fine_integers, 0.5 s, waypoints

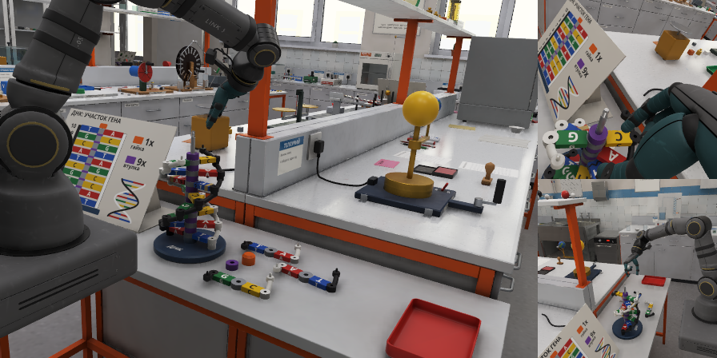R 448 -27 326, -27 32 -91, 77 63 -1, 24, tips 13 14 104, 13 65 106, 6 36 62. Base. Camera -341 -646 487, 83 49 -27, 52 -85 7
44753,-2676,32609,-11717,-24739,-2479,2392,1273,1401,10442,1274,6473,10580,567,3633,6249,0,0,0

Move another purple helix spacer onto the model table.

47046,3565,31910,-11394,-24880,-2537,2408,1265,1416,10443,1275,6465,10579,568,3635,6260,0,0,1
